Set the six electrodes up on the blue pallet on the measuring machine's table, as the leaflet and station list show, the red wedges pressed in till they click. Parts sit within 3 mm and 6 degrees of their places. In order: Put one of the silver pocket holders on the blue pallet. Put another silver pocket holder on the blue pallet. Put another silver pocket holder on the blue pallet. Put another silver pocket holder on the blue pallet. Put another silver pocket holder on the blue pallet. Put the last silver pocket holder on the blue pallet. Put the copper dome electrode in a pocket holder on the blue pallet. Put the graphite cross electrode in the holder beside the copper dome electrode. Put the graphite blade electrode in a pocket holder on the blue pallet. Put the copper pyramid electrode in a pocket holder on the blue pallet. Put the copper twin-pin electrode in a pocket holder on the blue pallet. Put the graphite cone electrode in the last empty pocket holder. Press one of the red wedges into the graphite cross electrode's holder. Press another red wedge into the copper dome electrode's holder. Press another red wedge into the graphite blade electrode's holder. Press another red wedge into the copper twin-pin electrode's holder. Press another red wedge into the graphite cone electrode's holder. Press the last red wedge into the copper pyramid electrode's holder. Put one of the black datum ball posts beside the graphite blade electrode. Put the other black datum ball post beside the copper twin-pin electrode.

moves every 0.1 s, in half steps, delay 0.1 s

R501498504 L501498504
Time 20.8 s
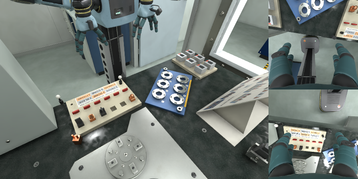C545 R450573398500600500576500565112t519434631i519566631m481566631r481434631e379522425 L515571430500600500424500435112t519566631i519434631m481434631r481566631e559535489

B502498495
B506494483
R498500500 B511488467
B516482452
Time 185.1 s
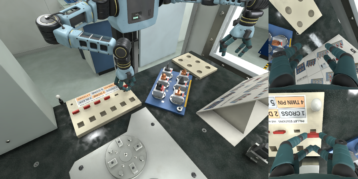C545 R489617375500600500585500553025t519479630i519521631m481504626r481494626e415550392 L621586402500600500599500490060t519538631i519462631m481462631r481538631e609540477

R572382518500478500500
R618404526500466502500e611490438
R652434534500456502500e644492432
R671464539500452500500e669492442
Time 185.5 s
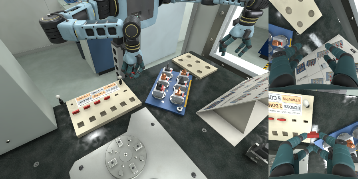C545 R506597378500600500574500567025t519479630i519521631m481504626r481494626e430547383 L621586402501600500599499490060t519538631i519462631m481462631r481538631e609540477

R676484542500450500500e674500461
R674492541500450498500
R663498540500452498500
R630500534500462498500
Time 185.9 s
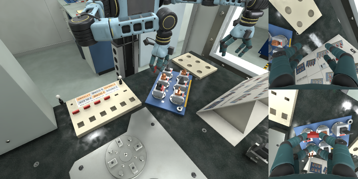C545 R533595384499600501554500584025t519479630i519521631m481504626r481494626e454547378 L621586402500600500599500490060t519538631i519462631m481462631r481538631e609541477

R590506525497474496500
R547530512497486496500
R519558505
R502574502
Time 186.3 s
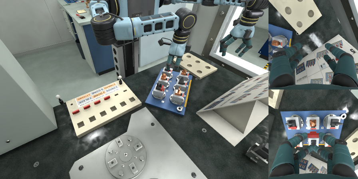C545 R549598388499600500540500592025t519479630i519521631m481504626r481494626e472547381 L621586402500600500599500490060t519538631i519462631m481462631r481538631e609541477

R498570500
R498548500
R498524500
hold
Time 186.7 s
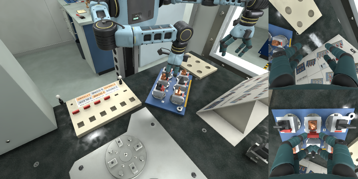C545 R549610387499600500540500592025t519479630i519521631m481504626r481494626e473553381 L621586402500600500599500490060t519538631i519462631m481462631r481538631e609541477

hold
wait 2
R492498503500502500500
R487498506502504500500
R487498506
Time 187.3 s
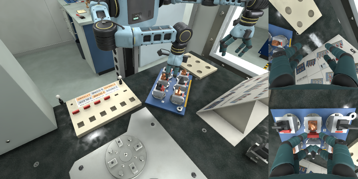C545 R549610387500600500540500591025t519479630i519521631m481504626r481494626e472553381 L621586402500600500599500490060t519538631i519462631m481462631r481538631e609541477

hold
R496504501
R498508500
R498512500
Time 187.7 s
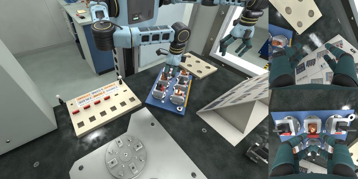C545 R547610388500600501542499591025t519479630i519521631m481504626r481494626e471553381 L621586402500600500599500490060t519538631i519462631m481462631r481538631e609541477

R498512502
hold
R498504502
hold
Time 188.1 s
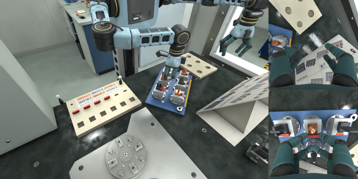C545 R547612388500600501542499591025t519479630i519521631m481504626r481494626e471554381 L621586402500600500599500490060t519538631i519462631m481462631r481538631e609541477

hold
hold
R498508502
R496518503
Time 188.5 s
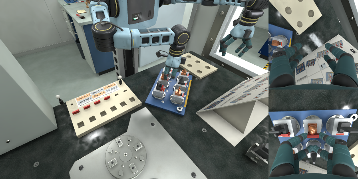C545 R547612388500600501542499591025t519479630i519521631m481504626r481494626e471554381 L621586402500600500599500490060t519538631i519462631m481462631r481538631e609541477

R496526503
R498524500
R498516500
hold
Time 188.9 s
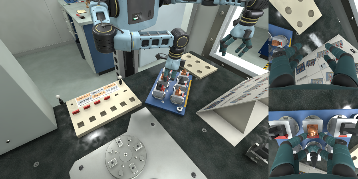C545 R547616388500600501542499591025t519479630i519520631m481504626r481494626e471556381 L621586402500600500599500490060t519538631i519462631m481462631r481538631e609541477

hold
hold
R498502502
R498496502
R498492502
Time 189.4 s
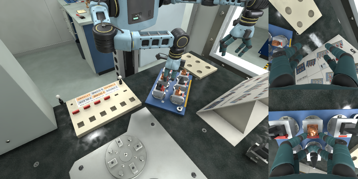C545 R547616388500600501542499591025t518479630i519520631m481504626r481494626e471556381 L621586402500600500599500490060t519538631i519462631m481462631r481538631e609541477

R496492503
R496492503
R498492502
hold
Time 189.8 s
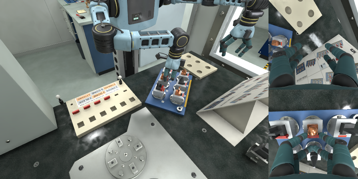C545 R547615388500600501542499591025t519479630i519521631m481504626r481494626e471556381 L621586402500600500599500490060t519538631i519462631m481462631r481538631e609541477

hold
hold
hold
hold
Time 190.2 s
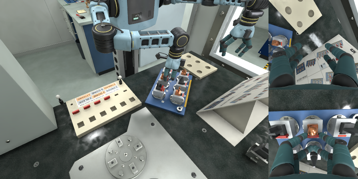C545 R547615388500600501542499591025t519479630i519521631m481504626r481494626e471556381 L621586402500600500599500490060t519538631i519462631m481462631r481538631e609541477

R498500502
R498504502t500516495i500473489m500488494r500512494
Rt500505498i500490497m500496498r500504498
Rt500499500i500501500m500501500r500499500
Rt500497500i500503500m500503500r500497500
